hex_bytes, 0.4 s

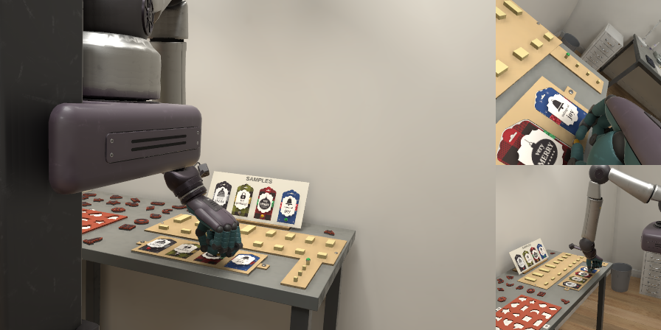R -41 336 910, 1 100 0, 93 -1 -36, 0, tips 17 35 107, 19 55 108, 6 44 67, -10 42 60, -22 40 54. Base. Camera 348, 1 15 99, 100 -6 0

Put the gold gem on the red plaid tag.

7E7775856800800800FF5800800800800800800800800800800800800800800800800800800
